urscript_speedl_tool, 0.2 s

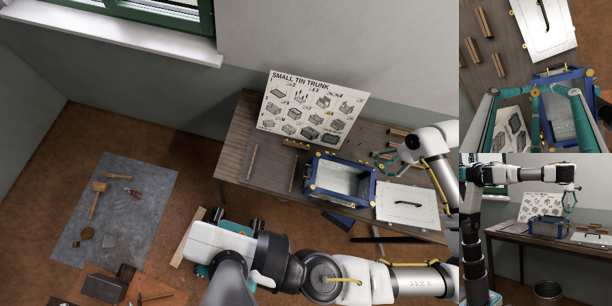R 610 875 280, 0 100 0, -87 0 -49, 15, tips 0 -14 199, 12 6 199, -13 8 199. Base. Camera 1054, -1 93 36, 100 1 0

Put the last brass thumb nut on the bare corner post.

speedl(in_tool([0.002, -0.001, 0.072, 0.06, -0.02, 0.00]), a=5)
rq_move(255)
set_thumb([0.000, 0.000, 0.000])
set_index([0.000, 0.000, 0.000])
set_middle([0.000, 0.000, 0.000])
set_base([0.000, 0.000, 0.00])
